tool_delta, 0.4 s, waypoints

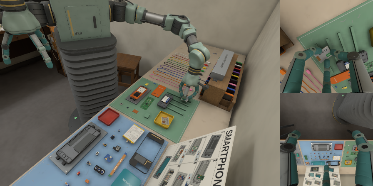R -351 270 485, 0 100 0, 89 0 45, 142, tips 0 -82 147, 71 41 147, -71 41 147. L 289 542 621, -3 100 -9, -48 -10 -87, 29, tips 0 20 145, 21 -10 146, -21 -10 147. Base. Camera 584, 4 65 76, 100 -6 0

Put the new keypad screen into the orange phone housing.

R500500500500500500500 L359564498484497504485i494501498m507502498 B500500500
